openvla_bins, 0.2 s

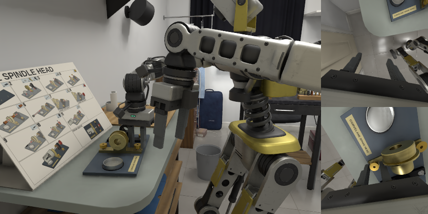R -78 125 796, 2 96 26, -95 -6 29, 29. L 21 67 514, -12 96 24, 60 -12 79, 72. Base. Camera 1229, -2 -97 -26

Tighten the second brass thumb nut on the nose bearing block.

128 128 128 127 84 116 66 128 128 128 128 128 128 167 128 128 128
